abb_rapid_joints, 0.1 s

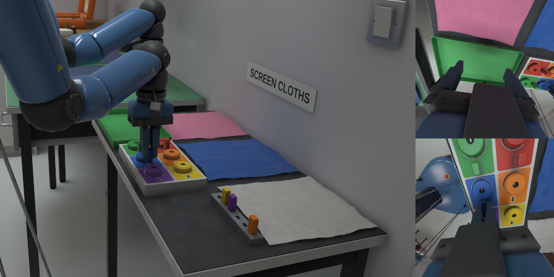R joints -44 16 86 0 -102 -47, 407 100 62, 0 0 -100, 100 2 0, 11. L joints 25 18 95 0 -113 -25, 492 407 130, 0 0 -100, 0 -100 0, 94. Torso joints 670. Base. Camera 127 -882 472, 38 86 -34, 92 -38 7
T_ROB_R: MoveAbsJ [-43.8,16.0,85.9,0.3,-101.9,-47.2], vmax, fine, tool0;
T_ROB_R: g_MoveTo 10.8;
T_ROB_L: MoveAbsJ [24.9,18.1,95.3,0.0,-113.5,-24.9], vmax, fine, tool0;
T_ROB_L: g_MoveTo 94.0;
Set_torso [670.2];
Set_base [0.0,0.0,0.0];

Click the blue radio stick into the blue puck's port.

T_ROB_R: MoveAbsJ [-43.8,16.0,84.9,0.2,-101.0,-47.2], vmax, fine, tool0;
T_ROB_R: g_MoveTo 0.0;
T_ROB_L: MoveAbsJ [24.9,18.2,95.2,0.0,-113.4,-24.9], vmax, fine, tool0;
Set_base [0.2,0.2,0.0];
